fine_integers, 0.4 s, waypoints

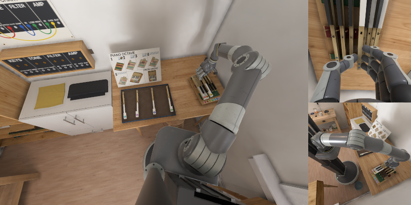R 760 -75 96, 0 8 -100, -53 85 6, 7, tips 0 -16 176, 30 15 178, 0 15 178, -30 14 178. Base. Camera 0 172 919, 42 11 -90, 25 -97 0
76033,-7544,9586,-8503,29956,1140,749,0,-1626,17552,3034,1480,17782,0,1453,17785,-3034,1435,17775,0,0,0

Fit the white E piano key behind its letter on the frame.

76041,-7607,8189,-8426,29644,1253,0,0,-348,17076,3034,772,17532,0,771,17517,-3034,771,17515,45,0,1
